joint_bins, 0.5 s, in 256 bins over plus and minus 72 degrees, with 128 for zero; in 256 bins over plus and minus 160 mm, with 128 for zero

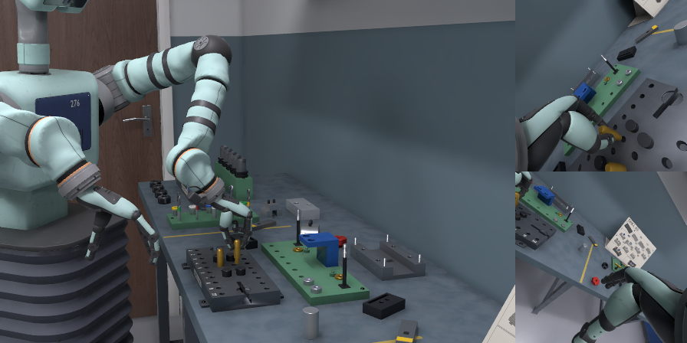R joints 97 102 -107 128 79 -42 55, 423 -331 186, 0 0 -100, 97 26 0, 81, tips 13 -10 103, 18 89 104, 3 90 105. L joints 113 23 -122 105 92 -78 166, 456 58 85, 0 0 -100, -84 -54 0, 3, tips 13 -27 104, 13 -49 105, 5 -37 54. Torso joints 310. Base. Camera 928 -1109 500, -34 92 -20, 94 34 -1

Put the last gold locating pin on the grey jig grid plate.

128 128 128 128 128 128 128 255 128 128 128 128 128 128 128 128 128 127 126 127 126 131 127 131 0 128 128 128 128 128 128 128 128 128 128 128 128 128
